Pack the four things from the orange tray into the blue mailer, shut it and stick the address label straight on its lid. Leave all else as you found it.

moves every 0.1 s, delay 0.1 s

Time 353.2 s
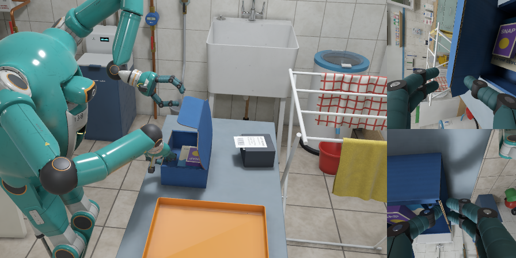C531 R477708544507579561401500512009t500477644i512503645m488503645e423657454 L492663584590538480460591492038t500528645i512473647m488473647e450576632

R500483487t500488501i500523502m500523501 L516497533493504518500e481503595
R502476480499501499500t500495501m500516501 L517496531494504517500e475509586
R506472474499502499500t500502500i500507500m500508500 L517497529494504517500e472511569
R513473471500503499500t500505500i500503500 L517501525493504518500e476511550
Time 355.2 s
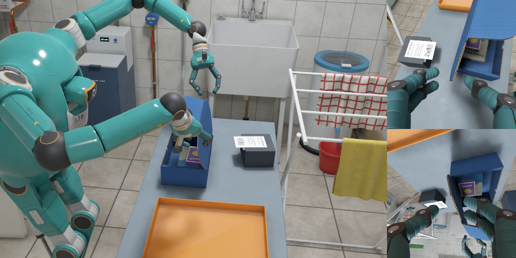C531 R508670513528580553407510535038t500472645i512526646m488527646e425636451 L519670605516580443401511487038t500528645i512473647m488473647e449602677

hold
L500501500
R500500500
R501503502t500505500i500495500m500495500 L500503498t500496500i500506500m500505500
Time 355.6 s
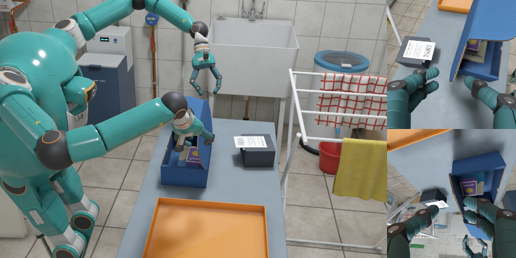C531 R508670513529580553407510535038t500472645i512526646m488527646e425636451 L519670605516580442401510487038t500528645i512473647m488473647e449603677

R501507505 L500507495
R501512507t500505500 L499512492t500496500i500506500m500505500
R502514509t500505500i500495500m500495500 L500514490t500496500i500506500m500505500
R502515510t500504500i500495500 L500514489t500496500i500506500m500505500
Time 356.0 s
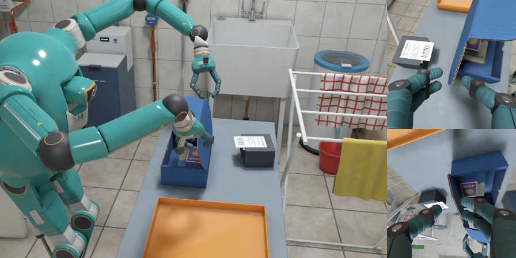C531 R509674516529580553407510535026t500478645i512521646m488522646e427639452 L518674602516580442401510487027t500523645i512480647m488478647e451604675

R502514510t500504500m500496500e503503504 L500514489t500496500i500506500m500505500
R502512508t500504500i500495500m500496500 L499513491t500496501i500506500m500505500
R501509506t500504500i500495500m500496500 L500509493t500496501i500506500m500505500
R500508504t500504500i500495500m500496500 L499507496t500495500i500506500m500505500
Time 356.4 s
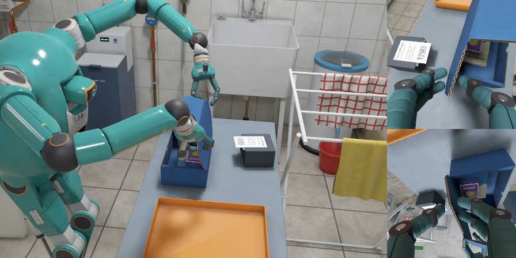C531 R509679520529580553407510535016t500483645i512515646m488517646e428640454 L518680598516580442401510487016t500518646i512487647m488484647e453607673

Rt500504500i500495500m500496500 L500503498t500494500i500506500m500505500
Rt500504500i500495500m500495500 Lt500494500i500506500m500505500
Rt500504500i500495500m500495500 Lt500494500i500506500m500505500
Rt500504500i500495500m500501500 Lt500494500m500506500
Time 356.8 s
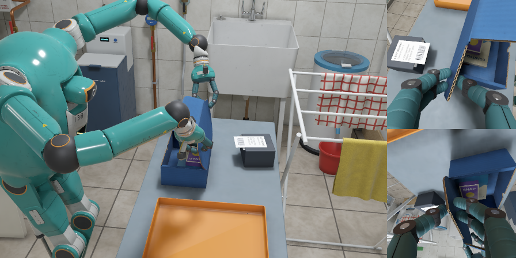C531 R509680520529580553407510535006t500488645i512510647m488513647e428641454 L518680598516580442401510487003t500511646i512494647m488489647e453607673

Rt500504500i500495500 Lt500494499i500502499m500500499
Rt500504500i500496500m500502500 Lt500494497i500505497m500505497
Rt500505500 L500500500t500486492i500512494m500513494
Rt500504498i500496498m500495499 Lt500478487i500519490m500520491
R500500500t500513493i500489494m500488495 L500499500t500477486i500519490m500521490
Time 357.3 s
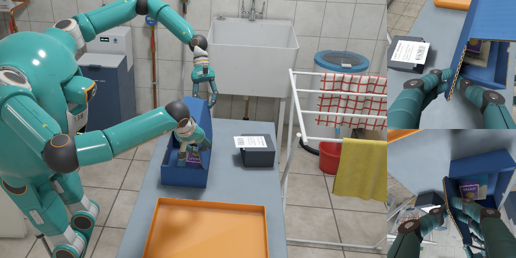C531 R509680520529580553407510535001t500492646i512506647m488514647e428641454 L518680598516580442401510487000t500509645i512496646m488490646e453607673

Rt500520487i500482490m500482492
Rt500522487i500481490m500482492
Rt500522487i500481490 Lm500519491
hold
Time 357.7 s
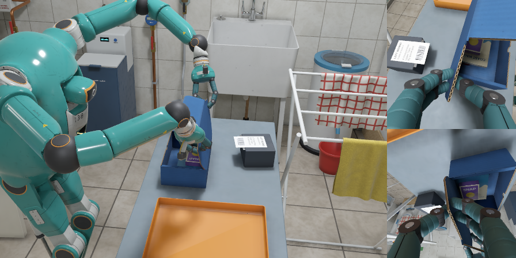C531 R509680520528580553407510535000t500493644i512505646m488511646e428641454 L518680598516580442401510487000t500508645i512497646m488491646e453607673

R499500500500501500500 L500499501500499500500
R497500500500505500500 L497500500500495500500
R494501501501510500500 L494500500499490500500
R492501501502515500500 L491500500498486500500e492480500
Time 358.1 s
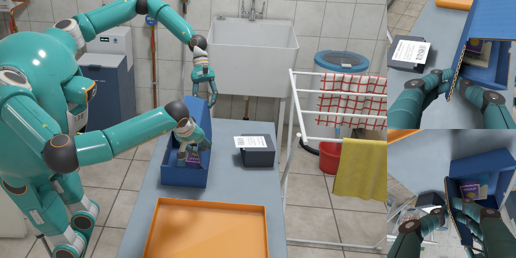C531 R509680520531580552409510539000t500493644i512505646m488511646e426641452 L518680598519580443402510482000t500508645i512497646m488491646e452604673

R491501502502518501500 L490500499498483501500e493475495
R493501503502519502500 L491500497499481502500
R494502505502519503500 L493501495499481503500
R496501506501519503500 L495500493499481503500
